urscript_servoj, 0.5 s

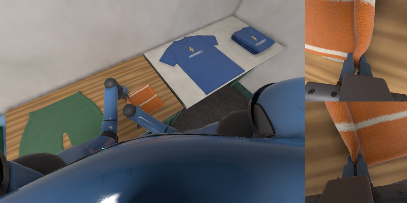R joints -50 2 105 -15 -106 25, 361 36 203, 21 -13 -97, 33 -92 20, 8. L joints -8 12 93 12 -99 -149, 523 109 202, 8 -21 -97, -33 92 -22, 14. Torso joints 695. Base. Camera 90 -12 959, 42 -9 -90, -20 -98 0
servoj([-0.8751, 0.0426, 1.8374, -0.2557, -1.8415, 0.4392]) # right
rq_move(232) # right
servoj([-0.1395, 0.2173, 1.6192, 0.2020, -1.7260, -2.6089]) # left
rq_move(217) # left
set_torso([0.695])
set_base([0.000, 0.000, 0.0000])

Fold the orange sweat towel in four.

servoj([-0.7757, -0.0403, 2.0241, -0.2255, -1.8189, 0.3397]) # right
rq_move(243) # right
servoj([-0.2341, 0.3018, 1.6062, 0.1438, -1.8008, -2.5165]) # left
rq_move(235) # left
set_base([0.000, 0.000, 0.0003])
